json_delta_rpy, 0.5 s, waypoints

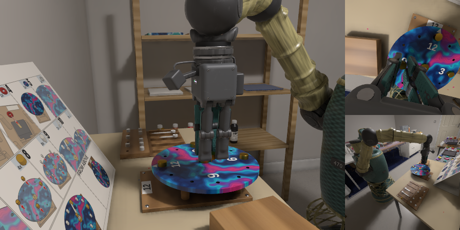R 723 204 115, 0 -1 -100, -9 -100 1, 15. Camera 889 598 284, -23 -94 -25, -97 24 -2

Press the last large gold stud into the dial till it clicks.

{"arm": {"position": {"x": -5.8, "y": 19.0, "z": -26.4}, "rotation": {"roll": 0.2, "pitch": -0.1, "yaw": 0.0}, "grip": 0.09}}
